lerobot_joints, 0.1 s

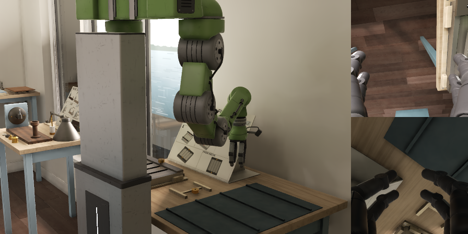R joints -23 -16 57 67 127 139 -63, 444 -42 101, 0 0 -100, -84 -54 0, 36, tips 18 -26 147, 18 26 147, -18 25 146, -18 -26 147. L joints 62 -16 67 62 120 148 134, 273 551 148, 0 0 -100, -23 -97 0, 126, tips 18 74 147, 18 -74 147, -18 -74 147, -18 74 147. Torso joints 791. Base. Camera -857 -1153 626, 65 74 -20, 75 -66 0
{"right_j1.pos": -23.3, "right_j2.pos": -16.1, "right_j3.pos": 57.4, "right_j4.pos": 67.4, "right_j5.pos": 126.5, "right_j6.pos": 139.3, "right_j7.pos": -63.1, "right_grip.pos": 29, "right_thumb_x.pos": 18.1, "right_thumb_y.pos": -26.1, "right_thumb_z.pos": 146.8, "right_index_x.pos": 18.4, "right_index_y.pos": 26.1, "right_index_z.pos": 147.0, "right_middle_x.pos": -18.4, "right_middle_y.pos": 25.0, "right_middle_z.pos": 146.2, "right_ring_x.pos": -18.4, "right_ring_y.pos": -25.7, "right_ring_z.pos": 146.8, "left_j1.pos": 62.0, "left_j2.pos": -16.3, "left_j3.pos": 66.9, "left_j4.pos": 62.5, "left_j5.pos": 119.5, "left_j6.pos": 148.5, "left_j7.pos": 134.1, "left_grip.pos": 100, "left_thumb_x.pos": 18.4, "left_thumb_y.pos": 74.0, "left_thumb_z.pos": 146.6, "left_index_x.pos": 18.4, "left_index_y.pos": -74.1, "left_index_z.pos": 146.5, "left_middle_x.pos": -18.4, "left_middle_y.pos": -74.1, "left_middle_z.pos": 146.5, "left_ring_x.pos": -18.4, "left_ring_y.pos": 74.1, "left_ring_z.pos": 146.5, "t1.pos": 791.4, "forward.pos": 0.0, "left.pos": 0.0, "turn_left.pos": 0.0}

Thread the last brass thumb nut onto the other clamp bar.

{"right_j1.pos": -23.9, "right_j2.pos": -17.8, "right_j3.pos": 58.2, "right_j4.pos": 69.1, "right_j5.pos": 126.1, "right_j6.pos": 139.6, "right_j7.pos": -62.7, "right_grip.pos": 29, "right_thumb_x.pos": 18.0, "right_thumb_y.pos": -26.6, "right_thumb_z.pos": 146.4, "right_index_x.pos": 18.4, "right_index_y.pos": 26.0, "right_index_z.pos": 147.0, "right_middle_x.pos": -18.4, "right_middle_y.pos": 24.7, "right_middle_z.pos": 146.0, "right_ring_x.pos": -18.4, "right_ring_y.pos": -25.7, "right_ring_z.pos": 146.7, "left_j1.pos": 63.1, "left_j2.pos": -16.9, "left_j3.pos": 67.4, "left_j4.pos": 62.7, "left_j5.pos": 119.9, "left_j6.pos": 148.6, "left_j7.pos": 133.1, "left_grip.pos": 100, "left_thumb_x.pos": 18.4, "left_thumb_y.pos": 74.0, "left_thumb_z.pos": 146.6, "left_index_x.pos": 18.4, "left_index_y.pos": -74.1, "left_index_z.pos": 146.5, "left_middle_x.pos": -18.4, "left_middle_y.pos": -74.1, "left_middle_z.pos": 146.5, "left_ring_x.pos": -18.4, "left_ring_y.pos": 74.1, "left_ring_z.pos": 146.5, "t1.pos": 791.3, "forward.pos": -25.8, "left.pos": 10.3, "turn_left.pos": 0.0}
